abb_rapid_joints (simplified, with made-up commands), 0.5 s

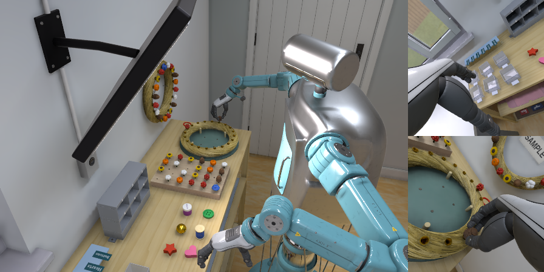R joints -7 69 3 61 109 -48 -58, 371 -639 59, 1 0 -100, 98 20 1, 15, tips 13 32 124, 25 59 125, 7 64 126. L joints -62 65 77 135 76 -69 22, 322 443 272, 0 0 -100, -100 0 0, 96, tips 15 12 123, 21 -106 124, 4 -106 125. Torso joints 382. Base. Camera 333 990 1026, 6 -83 -56, -100 -7 -1
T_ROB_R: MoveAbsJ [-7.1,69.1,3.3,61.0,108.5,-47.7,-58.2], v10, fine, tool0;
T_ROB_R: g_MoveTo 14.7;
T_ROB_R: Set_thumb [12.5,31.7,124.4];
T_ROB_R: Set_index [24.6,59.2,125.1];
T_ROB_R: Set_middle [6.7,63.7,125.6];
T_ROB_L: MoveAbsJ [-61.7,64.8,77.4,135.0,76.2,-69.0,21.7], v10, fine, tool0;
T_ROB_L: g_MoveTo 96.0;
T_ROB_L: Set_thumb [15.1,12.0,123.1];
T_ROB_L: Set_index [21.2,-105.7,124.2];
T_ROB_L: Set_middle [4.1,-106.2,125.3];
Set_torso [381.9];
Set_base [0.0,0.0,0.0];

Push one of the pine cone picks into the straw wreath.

T_ROB_R: MoveAbsJ [-3.0,67.5,0.4,58.1,107.1,-48.8,-59.5], v40, fine, tool0;
T_ROB_R: g_MoveTo 0.0;
T_ROB_R: Set_thumb [15.8,44.8,120.6];
T_ROB_R: Set_index [22.4,54.0,123.1];
T_ROB_R: Set_middle [5.9,55.4,123.1];
T_ROB_L: MoveAbsJ [-61.7,65.2,77.5,135.2,76.1,-69.3,22.3], v10, fine, tool0;
Set_base [-0.1,-0.1,0.0];
